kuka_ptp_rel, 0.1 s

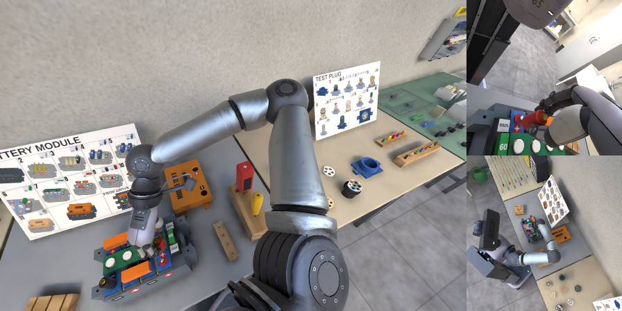R joints 124 52 57 125 -40 -57 -71, 321 -43 190, 0 -1 -100, -52 86 -1, 15, tips 12 26 104, 20 55 105, 5 52 105, -9 36 47. Torso joints 824. Base. Head -48 49. Camera 102 -60 644, 44 -49 -75, -75 -66 0

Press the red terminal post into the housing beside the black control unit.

PTP_REL {A1 -0.89, A2 -0.68, A3 -0.68, A4 0.00, A5 -0.72, A6 1.12, A7 -0.43}
GRIP(0.0)
